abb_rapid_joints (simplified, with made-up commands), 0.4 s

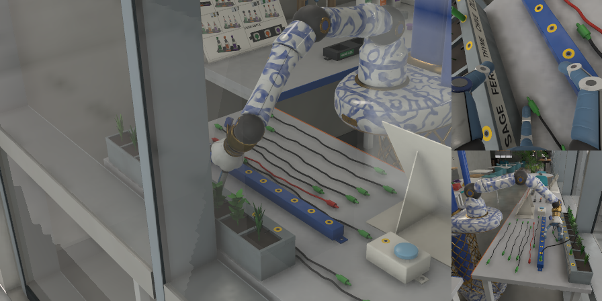R joints -7 69 7 63 -53 70 -81, 640 -53 52, 0 -67 -74, -50 64 -58, 116, tips 0 -67 147, 57 33 147, -57 32 147. Torso joints 576. Base. Camera 1569 1372 1013, -50 -73 -47, -81 58 -5
MoveAbsJ [-7.3,68.6,7.5,63.4,-52.5,69.5,-80.5], v10, fine, tool0;
g_MoveTo 116.2;
Set_thumb [0.0,-67.1,146.6];
Set_index [57.3,33.1,146.8];
Set_middle [-56.7,31.8,146.6];
Set_torso [576.1];
Set_base [0.0,0.0,0.0];

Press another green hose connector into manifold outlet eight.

MoveAbsJ [-7.5,66.9,7.0,67.8,-53.0,67.7,-78.2], v50, fine, tool0;
g_MoveTo 118.6;
Set_thumb [0.0,-67.1,146.2];
Set_index [58.0,33.4,146.6];
Set_middle [-58.7,34.9,146.5];
Set_base [0.1,0.0,0.0];
